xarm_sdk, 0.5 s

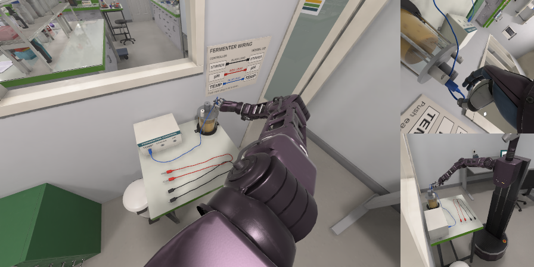R 439 -587 236, 93 -36 -4, 36 93 -1, 25, tips 13 20 104, 20 58 105, 5 58 105, -9 34 54, -18 33 49. Base. Head -48 51. Camera 101 -61 704, 43 -47 -77, -74 -67 0
arm.set_servo_cartesian([438.9, -586.9, 235.7, -165.5, 87.7, 173.1])
arm.set_gripper_position(262)
arm.move_thumb(12.5, 20.4, 104.3)
arm.move_index(19.8, 57.7, 105.2)
arm.move_middle(5.4, 57.9, 105.2)
arm.move_ring(-8.6, 34.3, 54.1)
arm.move_little(-18.1, 33.3, 49.3)
base.move(0.0, 0.0, 0.0)
head.move(-47.9, 50.6)

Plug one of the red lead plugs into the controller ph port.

arm.set_servo_cartesian([405.2, -564.3, 258.2, -228.5, 79.1, 104.9])
arm.set_gripper_position(266)
arm.move_thumb(12.6, 20.5, 104.3)
arm.move_index(19.1, 57.9, 105.7)
arm.move_middle(4.7, 58.4, 105.6)
arm.move_ring(-8.6, 34.2, 55.4)
arm.move_little(-17.9, 33.4, 49.3)
base.move(0.1, 0.0, 0.0)
head.move(-47.7, 50.6)
